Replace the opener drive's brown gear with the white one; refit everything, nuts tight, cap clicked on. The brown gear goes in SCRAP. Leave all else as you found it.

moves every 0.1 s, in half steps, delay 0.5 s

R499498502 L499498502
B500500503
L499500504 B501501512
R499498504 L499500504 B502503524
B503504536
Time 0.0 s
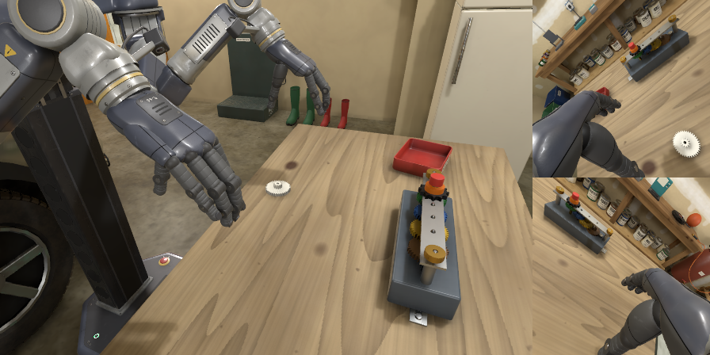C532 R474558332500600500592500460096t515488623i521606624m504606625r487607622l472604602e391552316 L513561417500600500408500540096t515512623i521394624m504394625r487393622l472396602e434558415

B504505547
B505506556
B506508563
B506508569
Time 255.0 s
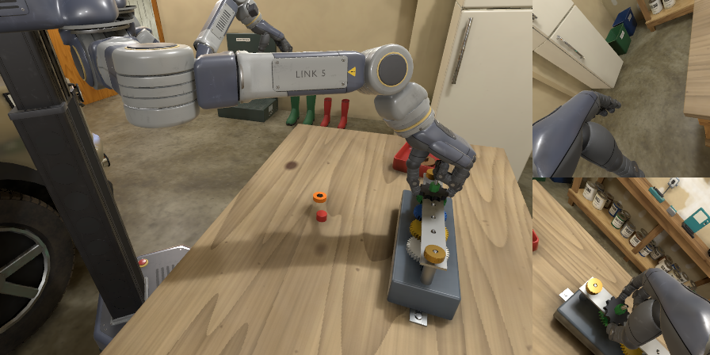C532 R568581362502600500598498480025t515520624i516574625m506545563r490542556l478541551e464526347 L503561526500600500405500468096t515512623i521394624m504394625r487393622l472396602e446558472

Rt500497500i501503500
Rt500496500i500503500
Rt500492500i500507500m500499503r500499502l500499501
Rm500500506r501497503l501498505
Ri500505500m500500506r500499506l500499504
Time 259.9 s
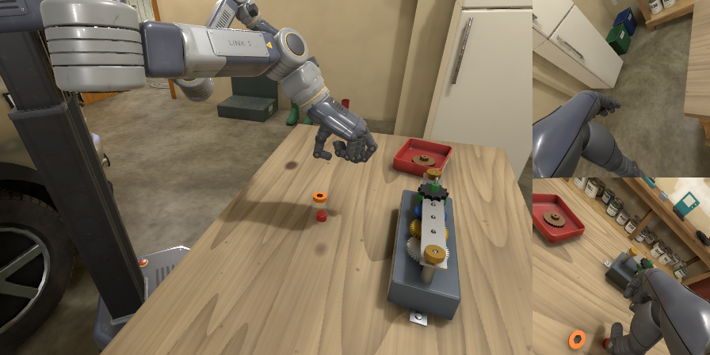C532 R532582388501600500594499465026t516518607i516574608m506544574r490540566l479539560e451514342 L503561526500600500405500468096t515512623i521394624m504394625r487393622l472396602e447558472

Rt500499500m500500501
hold
R499498502
hold
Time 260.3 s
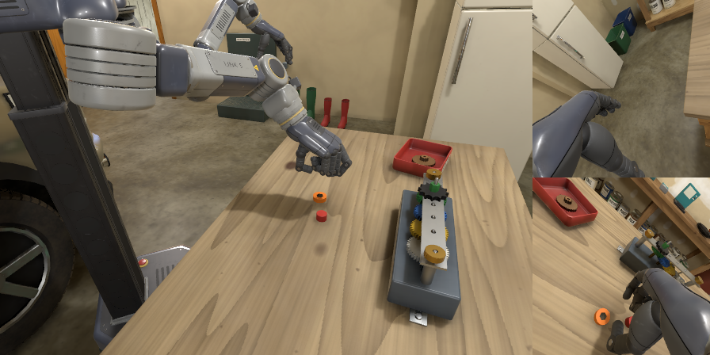C532 R524593393500600500592500462021t516521606i517571607m506543573r490540565l479540559e454519342 L503561526500600500405500468096t515512623i521394624m504394625r487393622l472396602e447558472

hold
R499500502
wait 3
R497508500
R497522500
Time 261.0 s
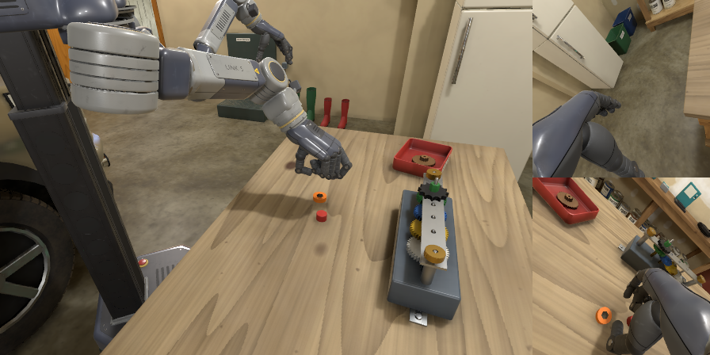C532 R524594393500600500592500462023t516520606i516574607m506544574r490540566l479539560e455520342 L503561526500600500405500468096t515512623i521394624m504394625r487393622l472396602e446558472

R499536502500502500500
R499546502e513532506
R497546503501502498500e509528502
R499538502
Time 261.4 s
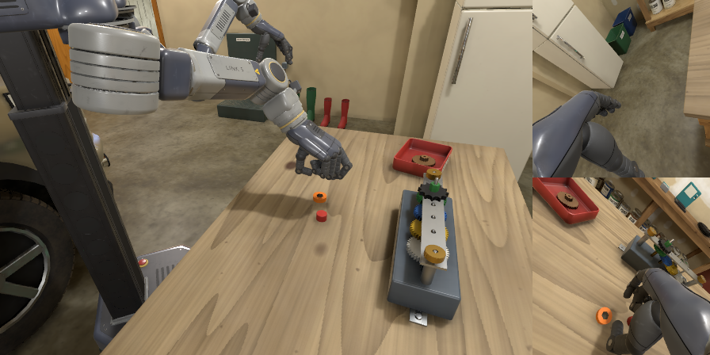C532 R524594393500600500592500462023t516520606i516574607m506544574r490540566l479539560e455520342 L503561526500600500405500468096t515512623i521394624m504394625r487393622l472396602e446558472

R497526500
R496518502
hold
hold
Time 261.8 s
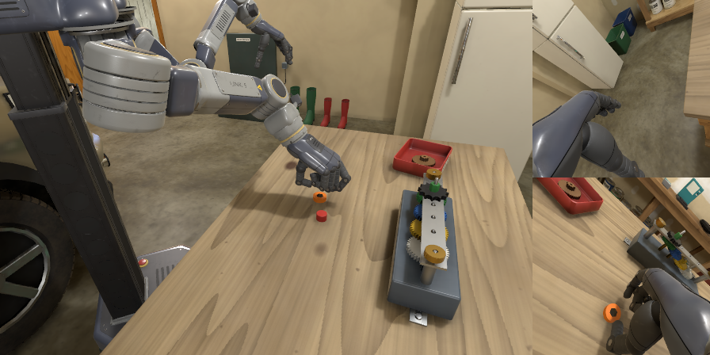C532 R524603393500600500592500461023t516520606i516574607m506544574r490540566l479539560e456525342 L503561526500600500405500468096t515512623i521394624m504394625r487393622l472396602e447558472

R497498500t500504500i500496500
Rt501505500
Ri501496500
Ri500496500
